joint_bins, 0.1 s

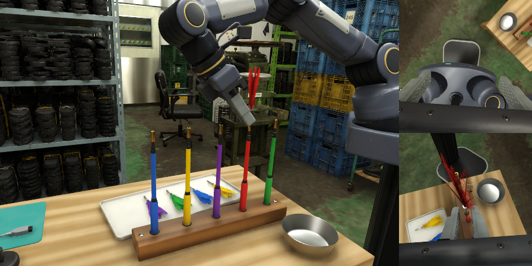R joints 40 49 22 50 -18 109 28, 449 -438 256, -41 45 -79, 74 68 0, 18. L joints -64 23 -12 64 -8 109 50, 308 -32 577, 0 0 -100, 0 -100 0, 110. Torso joints 593. Camera 985 -269 384, -85 -44 -29, -47 88 3

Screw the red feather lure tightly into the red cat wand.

118 130 127 130 107 132 98 41 128 128 128 128 128 128 128 255 128
